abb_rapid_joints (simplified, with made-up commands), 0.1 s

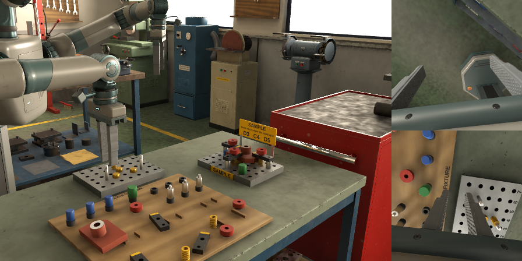R joints 109 67 -105 120 -82 89 5, 496 -379 119, 0 1 -100, -72 70 1, 32. L joints 119 46 -97 104 -68 98 -121, 555 259 273, 0 0 -100, 0 -100 0, 128. Torso joints 668. Base. Camera 784 -1407 540, -4 95 -31, 100 5 1
T_ROB_R: MoveAbsJ [109.5,67.5,-104.8,119.6,-81.8,88.5,5.3], v10, fine, tool0;
T_ROB_R: g_MoveTo 32.4;
T_ROB_L: MoveAbsJ [118.6,46.3,-97.2,104.4,-67.6,98.2,-121.5], v10, fine, tool0;
T_ROB_L: g_MoveTo 128.0;
Set_torso [668.4];
Set_base [0.0,0.0,0.0];

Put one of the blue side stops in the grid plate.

T_ROB_R: MoveAbsJ [108.1,72.1,-104.8,113.3,-84.1,89.7,-5.3], v400, fine, tool0;
Set_base [0.0,0.1,0.0];
